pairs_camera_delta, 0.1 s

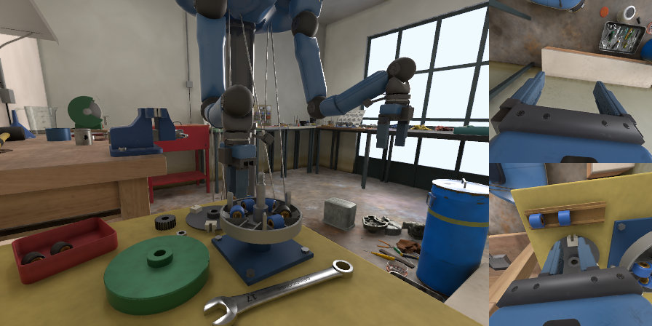R -19 72 580, -1 98 20, 59 17 -79, 30. L 476 -63 734, 0 98 20, 88 -9 47, 94. Base. Camera 248, 1 -98 -20

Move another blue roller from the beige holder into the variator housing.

R: position x=+32 y=-4 z=+20 rotation rx=+0.2 ry=+3.5 rz=+0.3 | L: position x=+0 y=+0 z=+0 | base forward=+0 left=+0 turn_left=+0.0
